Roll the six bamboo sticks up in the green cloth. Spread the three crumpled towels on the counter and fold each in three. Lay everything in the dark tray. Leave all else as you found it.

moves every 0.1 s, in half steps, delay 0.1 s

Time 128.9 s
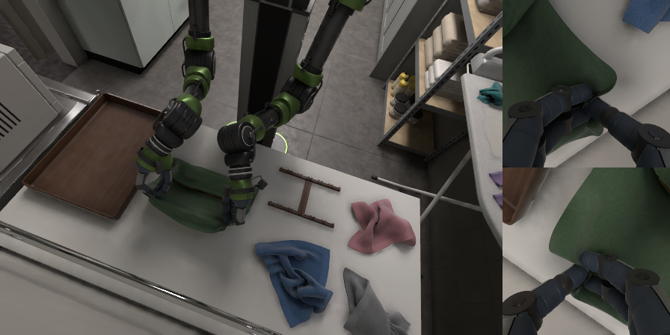C560 R448667323485587452583537541000t500493645i512502648m488504647e471648439 L504667305483587453541463417000t500507644i512496647m488497647e557648409

R511478532470498512500 L511478532469504508500
R511478532471496514500 L513480534469504508500
R511482534471496514500 L513482534469504508500
R511484534471496514500 L513484534467504507500
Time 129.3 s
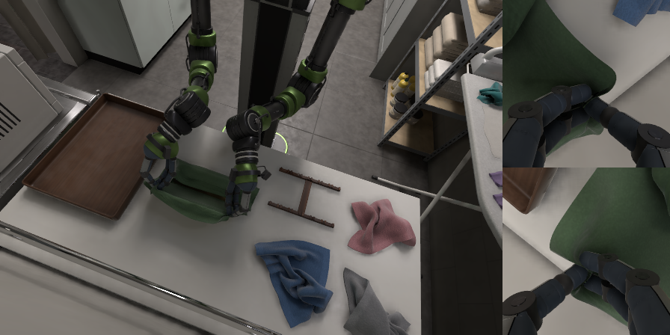C560 R450663328480575438579550535000t500493645i512502648m488504647e472651452 L505664310478575438541450424000t500507644i512496647m488497647e565651420

R512488536471496514500 L511488534467504507500
R512490536471496514500 L514492536467504507500
R511494534471496514500 L512494536469504508500
R511496534471496514500 L514496536469504506500
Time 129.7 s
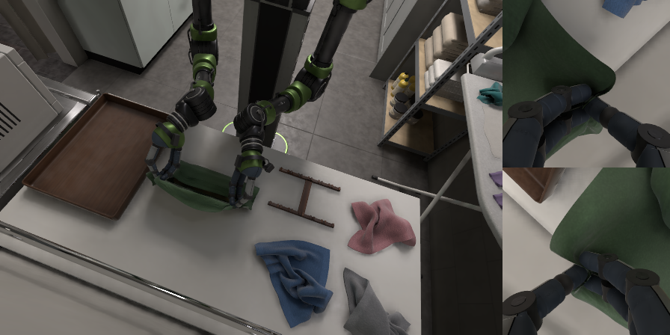C560 R451662333476563426574561528000t500493645i512502648m488504647e472653464 L507662315474563427542439433000t500507644i512496647m488497647e573653430

R511496534469496514500 L513496534469504506500
R512496536469498514500 L511498534469502506500
R512498536469498514500 L511498534467502509500
R513498534471498514500 L512500536467502509500
